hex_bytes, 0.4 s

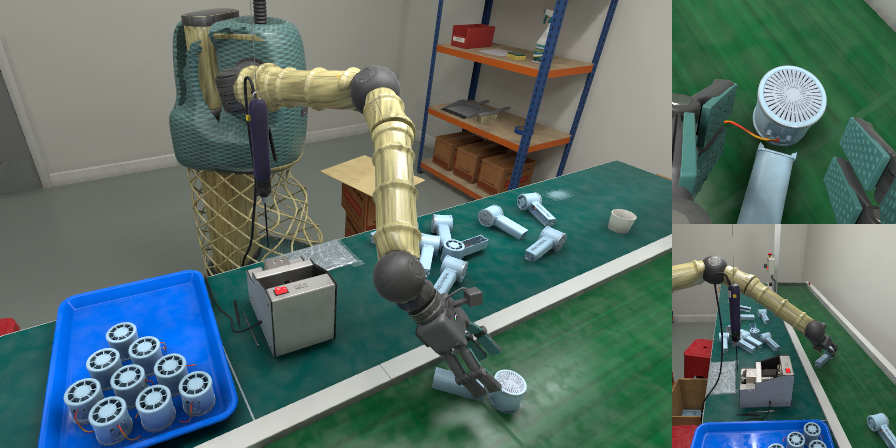R 275 608 522, 69 69 -22, -30 0 -95, 72. Camera 672, 1 52 85, 100 -2 0

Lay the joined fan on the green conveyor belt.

80E7EF8A78008008005B0
